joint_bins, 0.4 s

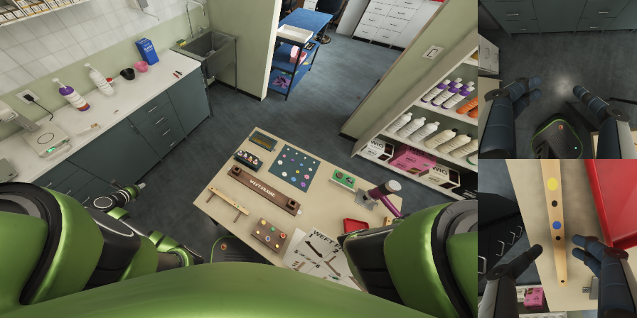R joints 73 21 58 146 54 64, 195 -767 48, 4 -3 -100, 53 84 0, 45, tips 0 -32 145, 12 30 147, -12 30 147. L joints 63 -13 119 46 -89 72, 339 519 202, 33 38 -87, 76 -65 0, 48, tips 0 33 145, 12 -32 147, -12 -32 147. Torso joints 825. Base. Camera 99 1 955, 51 2 -86, 4 -100 0

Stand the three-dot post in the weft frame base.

127 135 102 118 113 144 8 128 135 128 128 123 128 128 123 128 128 128 128 128 128 128 97 128 128 128 128 128 128 128 128 128 128 128 128 128
